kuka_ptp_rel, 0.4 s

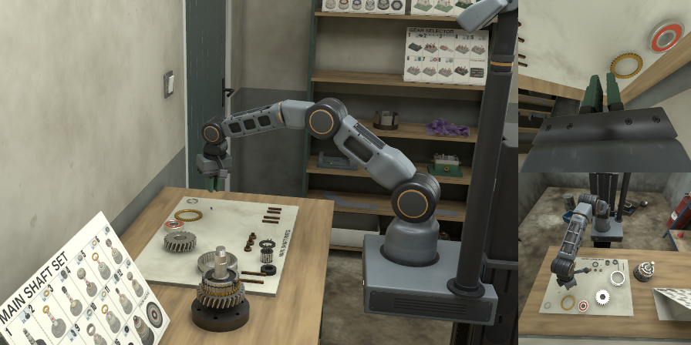R joints 15 48 61 -6 64 41, 645 -173 131, 9 -12 -99, 80 60 0, 11. Torso joints 528. Base. Camera 269 1510 793, 13 -93 -34, -99 -15 2

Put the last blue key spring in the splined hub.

PTP_REL {A1 5.94, A2 18.85, A3 -28.11, A4 -0.87, A5 9.58, A6 4.51}
